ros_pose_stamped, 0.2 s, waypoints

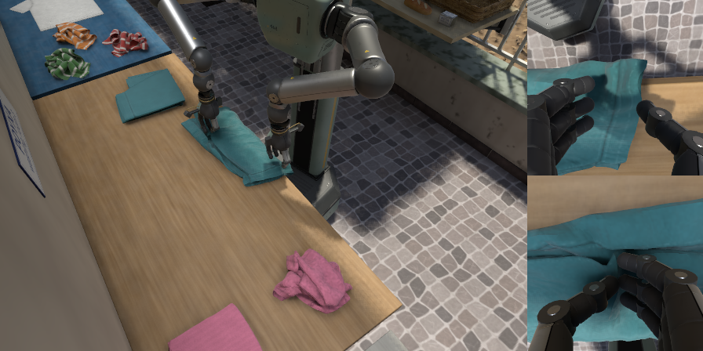R 464 -91 890, -1 0 -100, -22 -98 0, 0, tips 0 -5 142, 23 12 147, 0 10 145, -23 11 147. L 414 223 901, -5 1 -100, 38 93 -1, 42, tips 0 31 145, 23 -29 147, 0 -29 147, -23 -29 146. Base. Camera 1123 788 1898, -47 -43 -77, -67 74 -1
right_pose: {position: {x: 0.4644, y: -0.0906, z: 0.8897}, orientation: {x: -0.994, y: 0.110, z: 0.003, w: 0.002}}
right_gripper: {position: 0.0000}
right_thumb: {thumb_x: 0.0000, thumb_y: -0.0049, thumb_z: 0.1417}
right_index: {index_x: 0.0230, index_y: 0.0115, index_z: 0.1468}
right_middle: {middle_x: 0.0000, middle_y: 0.0104, middle_z: 0.1455}
right_ring: {ring_x: -0.0230, ring_y: 0.0111, ring_z: 0.1467}
left_pose: {position: {x: 0.4141, y: 0.2230, z: 0.9015}, orientation: {x: -0.192, y: -0.981, z: -0.002, w: 0.025}}
left_gripper: {position: 0.0424}
left_thumb: {thumb_x: 0.0000, thumb_y: 0.0312, thumb_z: 0.1451}
left_index: {index_x: 0.0230, index_y: -0.0288, index_z: 0.1467}
left_middle: {middle_x: 0.0000, middle_y: -0.0289, middle_z: 0.1465}
left_ring: {ring_x: -0.0230, ring_y: -0.0291, ring_z: 0.1461}
base: {forward: 0.0000, left: 0.0000, turn_left: 0.000}

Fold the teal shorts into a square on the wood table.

right_pose: {position: {x: 0.4651, y: -0.0913, z: 0.8886}, orientation: {x: -0.994, y: 0.110, z: 0.003, w: 0.002}}
right_thumb: {thumb_x: 0.0000, thumb_y: 0.0042, thumb_z: 0.1369}
right_index: {index_x: 0.0230, index_y: 0.0117, index_z: 0.1468}
right_middle: {middle_x: 0.0000, middle_y: -0.0032, middle_z: 0.1388}
right_ring: {ring_x: -0.0230, ring_y: 0.0114, ring_z: 0.1468}
left_pose: {position: {x: 0.4349, y: 0.2148, z: 0.9115}, orientation: {x: -0.196, y: -0.980, z: -0.001, w: 0.038}}
left_gripper: {position: 0.0422}
left_thumb: {thumb_x: 0.0000, thumb_y: 0.0311, thumb_z: 0.1452}
left_index: {index_x: 0.0230, index_y: -0.0296, index_z: 0.1466}
left_middle: {middle_x: 0.0000, middle_y: -0.0288, middle_z: 0.1465}
left_ring: {ring_x: -0.0230, ring_y: -0.0288, ring_z: 0.1459}
base: {forward: 0.0002, left: -0.0001, turn_left: 0.000}
